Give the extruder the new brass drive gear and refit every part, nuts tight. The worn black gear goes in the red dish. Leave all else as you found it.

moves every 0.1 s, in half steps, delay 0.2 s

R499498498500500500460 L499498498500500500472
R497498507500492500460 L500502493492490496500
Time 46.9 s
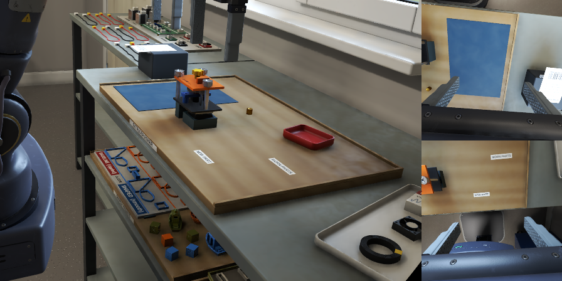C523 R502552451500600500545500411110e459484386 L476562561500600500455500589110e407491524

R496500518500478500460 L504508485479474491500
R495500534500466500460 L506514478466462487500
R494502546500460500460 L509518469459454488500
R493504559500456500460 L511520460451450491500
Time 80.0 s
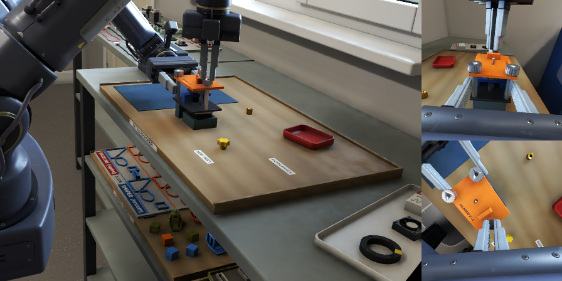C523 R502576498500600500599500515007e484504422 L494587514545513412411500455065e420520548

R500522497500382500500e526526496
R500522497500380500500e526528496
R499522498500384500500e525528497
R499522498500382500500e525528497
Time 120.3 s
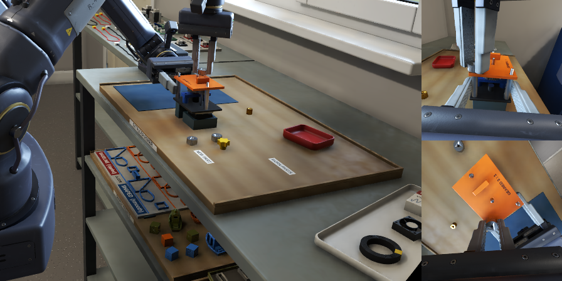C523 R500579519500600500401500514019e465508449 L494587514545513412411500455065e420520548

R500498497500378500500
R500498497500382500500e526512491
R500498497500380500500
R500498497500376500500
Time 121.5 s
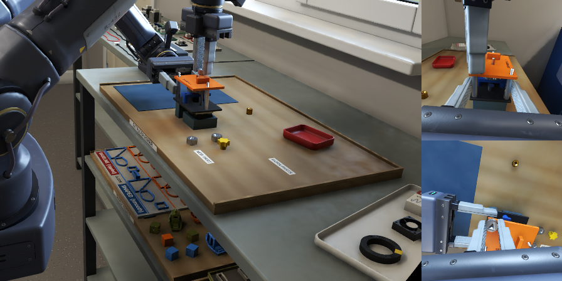C523 R500579519500600500584500446019e477513443 L494587514545513412411500455065e420520548

R499498498500378500500
R499498498500378500500
R499498498500378500500
R499498498501378502500
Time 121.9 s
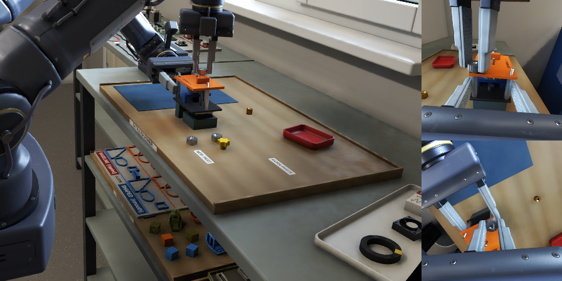C523 R500579519500600500598500520019e480515443 L494587514545513412411500455065e420520548

R499498498501380502500
R499498498500380500500e516518498
R499498498500376500500
R499498498500378500500
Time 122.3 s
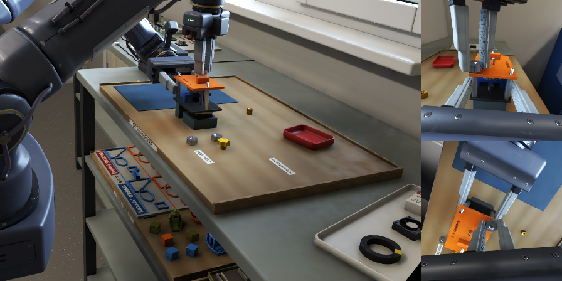C523 R500579519500600500545500589019e483517442 L494587514545513412411500455065e420520548

R498498497500378500500
R498498497500378500500
R498498497500388500510
R498498497500430500507
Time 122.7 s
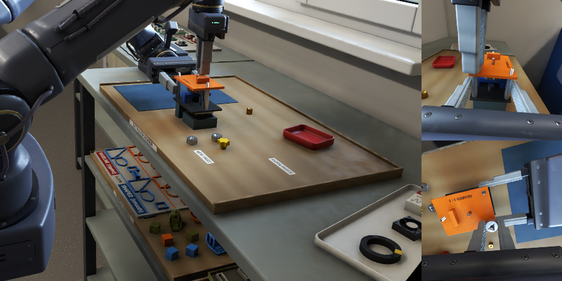C523 R500579519500600500457500590019e486520441 L494587514545513412411500455065e420520548

R498498497500472500500
hold
hold
hold
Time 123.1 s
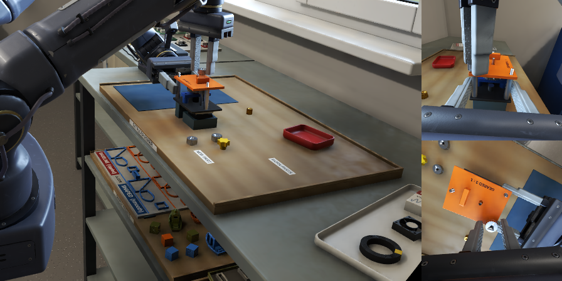C523 R500579519500600500417500555029e487521441 L494587514545513412411500455065e420520548

hold
hold
R500500497500550500500e500504503
R500500497500600500500
R499498498500620500500
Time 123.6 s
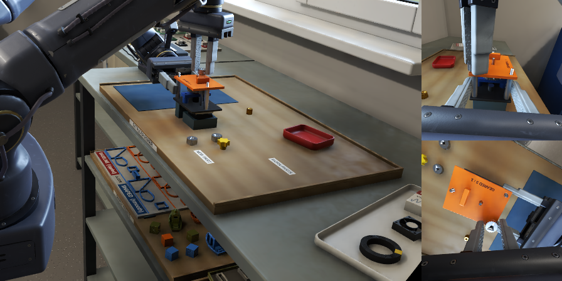C523 R500579519500600500419500559026e487521441 L494587514545513412411500455065e420520548

R499496498500622500500
R500498497500624500500
R500498497502620499500
R499498498502622499500e491492501
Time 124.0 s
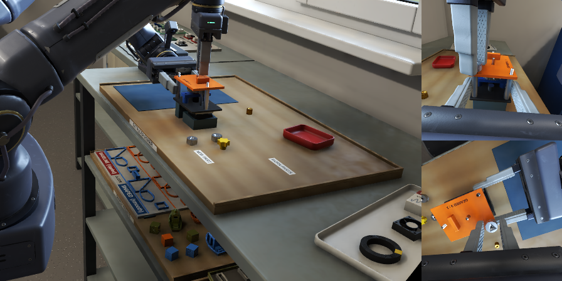C523 R500579519500600500504500600026e484519442 L494587514545513412411500455065e420520548

R500498497500622500500
R499498496500624500500
R498498497500620500500
R499498498500620500500
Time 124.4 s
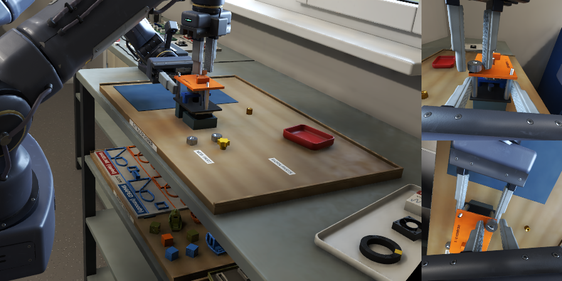C523 R500579519500600500581500558026e482516442 L494587514545513412411500455065e420520548

R500498497500622500500
R499498498500622500500
R500500497500622500500e491494504
R499498498500622500500
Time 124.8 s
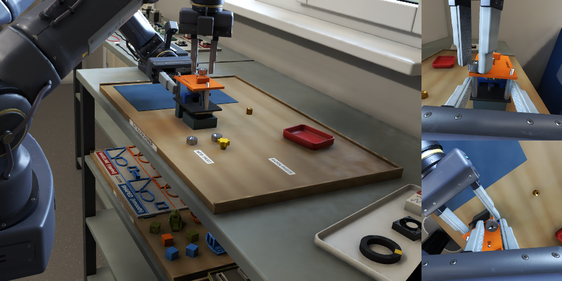C523 R500579519500600500599500485026e479514443 L494587514545513412411500455065e420520548

R499498496500622500500
R499498498502622499500
R499498498502622499500
R500498497500622500500
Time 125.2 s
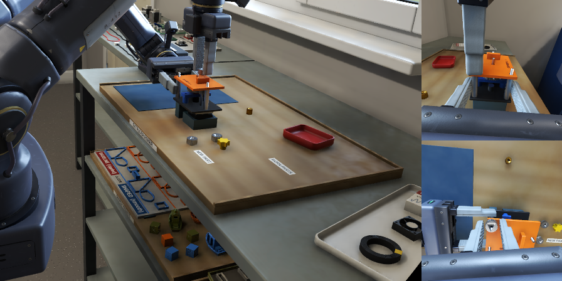C523 R500579519500600500549500413026e476512444 L494587514545513412411500455065e420520548

R498498497500622500500
R498500497500622500500e487498507
R499498498500622500500
R500500497500620500500
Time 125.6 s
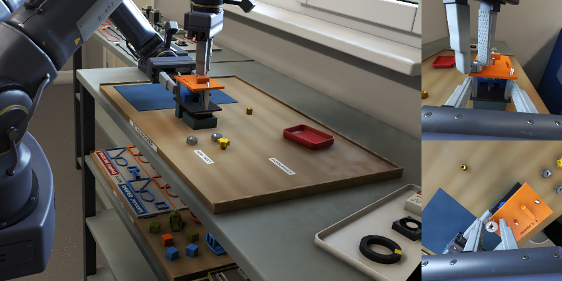C523 R500579519500600500452500412026e471510446 L494587514545513412411500455065e420520548

R499498498502622499500
R499498496502620499500
R500498497500612500474
R499498498500572500500
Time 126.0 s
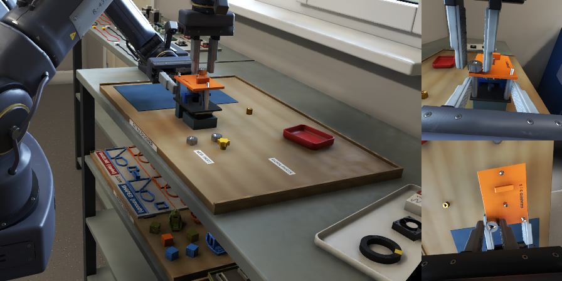C523 R500579519500600500404500471026e468509448 L494587514545513412411500455065e420520548

R499498498500526500500
hold
hold
hold
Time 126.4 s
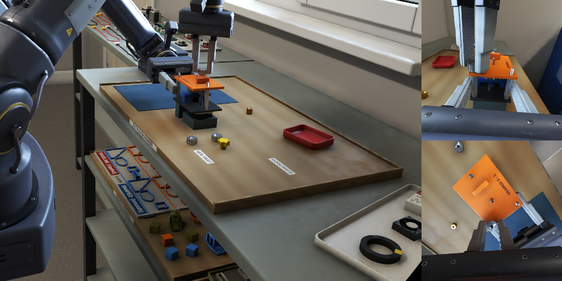C523 R500579519500600500401500514019e465508449 L494587514545513412411500455065e420520548

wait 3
R499498496500450500500
R499498496500400500500
R499498496500378500500
R500498497500380500500
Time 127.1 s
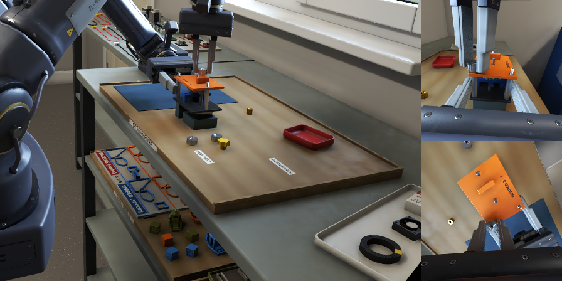C523 R500579519500600500401500490019e466508449 L494587514545513412411500455065e420520548

R500498497500378500500e527512490
R500498497500376500500
R500498497500378500500
R500498497500380500500
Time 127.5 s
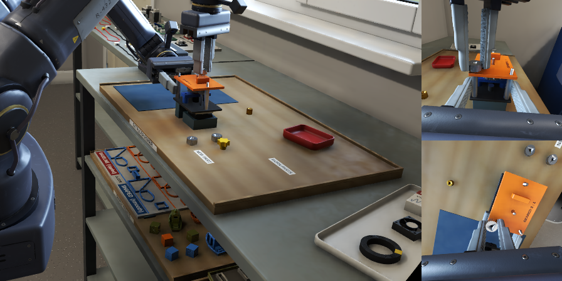C523 R500579519500600500446500416019e470510446 L494587514545513412411500455065e420520548

R500498497500378500500
R500498497500380500500
R500498497500378500500
R500498497500376500500
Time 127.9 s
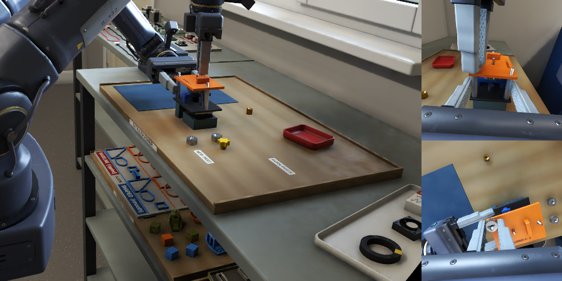C523 R500579519500600500531500405019e474511445 L494587514545513412411500455065e420520548

R500498497500378500500
R499498498500376500500
R499498498500380500500e520518498
R499498498500380500500
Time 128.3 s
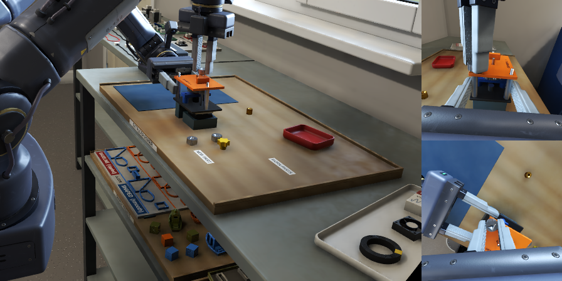C523 R500579518500600500594500467019e478513443 L494587514545513412411500455065e420520548

R499498498500380500500
R499498498500378500500
R499498498500378500500
R499498498500380500500
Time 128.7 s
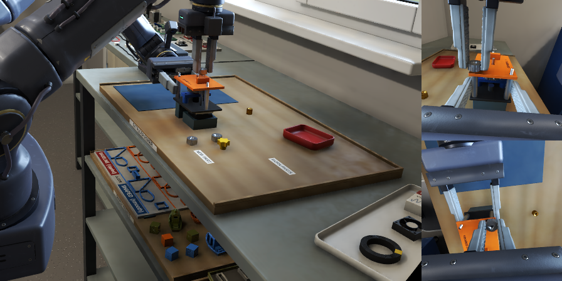C523 R500579519500600500585500553019e481516442 L494587514545513412411500455065e420520548

R499498498500378500500
R499498498500378500500e516520498
R499498498500380500500
R498498497500378500500
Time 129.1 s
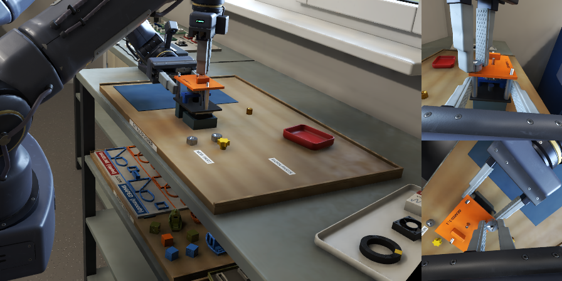C523 R500579519500600500512500599019e483518442 L494587514545513412411500455065e420520548

R498498497500378500500
R498500497498386501510
R498500497498428501507
R498498497500472500500
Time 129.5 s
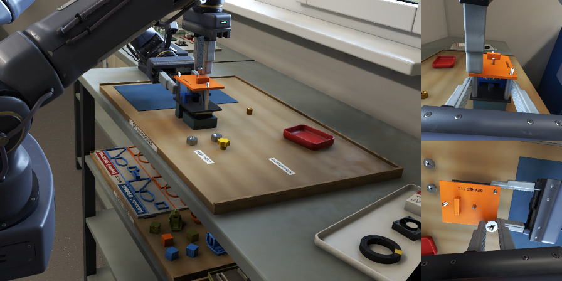C523 R500579519500600500431500572019e486521441 L494587514545513412411500455065e420520548

R500498497
hold
hold
hold
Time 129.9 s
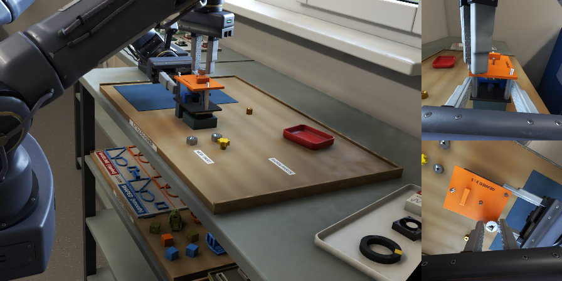C523 R500578519500600500417500555026e487522441 L494587514545513412411500455065e420520548

R498500497500550500500
R498500497500600500500
R499498498500622500500e492494503
R499496498500622500500
R500498497500622500500
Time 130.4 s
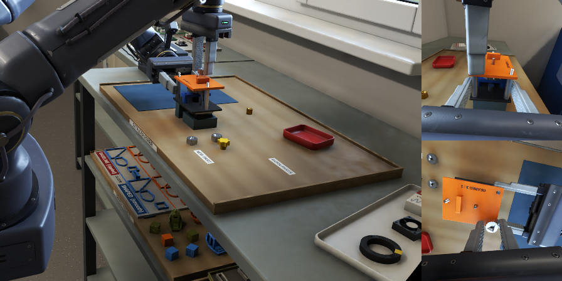C523 R500579519500600500450500587026e485520441 L494587514545513412411500455065e420520548

R499498498502618499500
R499498498500622500500
R499498498500622500500
R500498497500624500500e491494501
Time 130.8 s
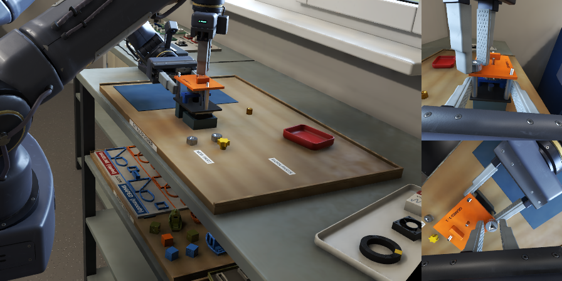C523 R500579519500600500526500597026e484518442 L494587514545513412411500455065e420520548

R499498496500620500500
R499498496500622500500
R499498498500620500500
R499500498500622500500
